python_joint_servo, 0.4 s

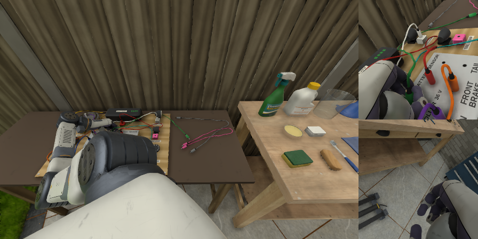R joints -46 70 68 124 79 -79 16, 392 -471 1092, 0 0 -100, 100 0 0, 6, tips 18 32 106, 18 62 108, 7 44 74, -10 40 66, -22 39 59. L joints -42 26 87 71 93 -87 -61, 48 684 853, 25 -23 -94, -94 -29 -18, 0, tips 27 -56 97, 20 -49 107, 7 -45 65, -10 -41 60, -22 -41 53. Torso joints 731. Base. Head 58 43. Camera 94 70 1447, 38 62 -69, 85 -52 0
right.servo_j([-0.795, 1.218, 1.179, 2.169, 1.378, -1.380, 0.272])
right.gripper.move(0.006)
right.move_thumb(0.018, 0.032, 0.106)
right.move_index(0.018, 0.062, 0.108)
right.move_middle(0.007, 0.044, 0.074)
right.move_ring(-0.010, 0.040, 0.066)
right.move_little(-0.022, 0.039, 0.059)
left.servo_j([-0.735, 0.455, 1.512, 1.241, 1.627, -1.516, -1.073])
left.gripper.move(0.000)
left.move_thumb(0.027, -0.056, 0.097)
left.move_index(0.020, -0.049, 0.107)
left.move_middle(0.007, -0.045, 0.065)
left.move_ring(-0.010, -0.041, 0.060)
left.move_little(-0.022, -0.041, 0.053)
torso.move(0.731)
base.move(0.000, 0.000, 0.000)
head.move(1.020, 0.759)

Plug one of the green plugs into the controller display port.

right.servo_j([-0.795, 1.217, 1.180, 2.169, 1.378, -1.380, 0.271])
right.gripper.move(0.007)
right.move_thumb(0.018, 0.031, 0.106)
right.move_index(0.018, 0.062, 0.107)
left.servo_j([-0.764, 0.506, 1.492, 1.194, 1.621, -1.557, -1.019])
left.gripper.move(0.021)
left.move_thumb(0.014, -0.019, 0.107)
left.move_index(0.017, -0.068, 0.107)
left.move_middle(0.007, -0.043, 0.075)
left.move_ring(-0.010, -0.041, 0.065)
left.move_little(-0.021, -0.039, 0.059)
head.move(1.018, 0.759)
